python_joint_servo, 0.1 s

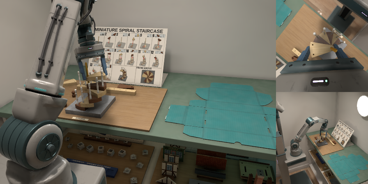R joints 16 33 37 91 -27 88 -13, 522 36 150, -31 -27 -91, -66 75 0, 81. Torso joints 471. Camera -319 -363 511, 87 22 -44, 23 -97 -3
arm.servo_j([0.274, 0.570, 0.652, 1.580, -0.479, 1.527, -0.229])
arm.gripper.move(0.081)
torso.move(0.471)

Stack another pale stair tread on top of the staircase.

arm.servo_j([0.270, 0.586, 0.643, 1.607, -0.487, 1.489, -0.218])
arm.gripper.move(0.071)
